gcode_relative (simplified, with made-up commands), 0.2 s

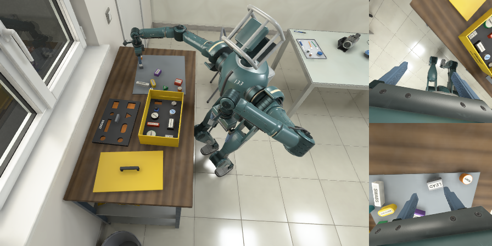R 397 -677 95, 0 0 -100, -29 -96 0, 65. L 348 231 323, 0 0 -100, 0 -100 0, 110. Base. Camera 772 586 1107, -31 -48 -82, -87 49 4

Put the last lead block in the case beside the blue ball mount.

T1 G91 G1 X-3.3 Y-10.8 Z-16.6 A0.4 B-0.4 C1.3 S64.8
